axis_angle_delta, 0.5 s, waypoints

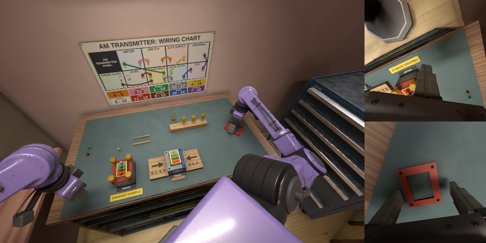R 290 -631 48, 0 1 -100, -18 98 1, 94. L 430 88 162, 0 0 -100, 91 41 0, 0. Base. Head -43 48. Camera 107 -55 663, 49 -46 -74, -68 -73 0

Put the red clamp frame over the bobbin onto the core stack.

right position: -0.3 -0.8 -0.2; rotation: -0.59 0.09 0.80 0.8
left position: 0.0 0.0 0.0
